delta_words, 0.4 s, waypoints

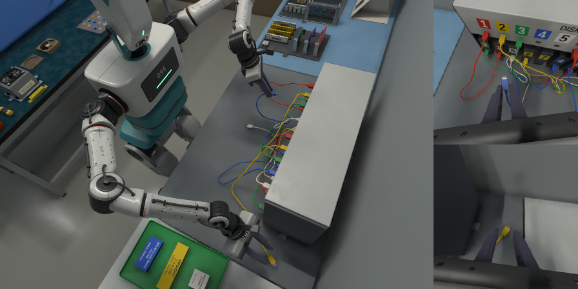R 46 908 122, 50 82 -29, -50 0 -87, 37. L 111 777 702, 41 91 -4, -9 0 -100, 16. Base. Camera 968, -11 85 52, 99 13 0

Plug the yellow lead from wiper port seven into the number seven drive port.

R right 0 L right 29 up 15 near 62 cw 16 close 16 B500500500
